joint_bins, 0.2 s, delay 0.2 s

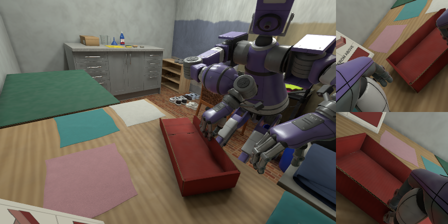R joints 106 0 -90 93 39 -103 106, 500 107 59, 1 -1 -100, 95 -31 2, 0, tips 16 37 124, 22 50 125, 6 49 125, -12 48 121. L joints 93 69 -52 95 89 -70 -13, 544 329 148, -5 3 -100, -82 57 6, 85, tips 15 3 124, 21 -97 125, 4 -97 125, -13 -97 122. Torso joints 373. Base. Camera 936 391 406, -54 -70 -46, -81 58 8

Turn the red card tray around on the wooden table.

135 117 121 113 139 126 143 0 128 128 128 128 128 128 128 128 128 128 128 128 128 128 128 128 128 128 128 225 128 128 128 128 128 128 128 128 128 128 128 128 127 128 128 128
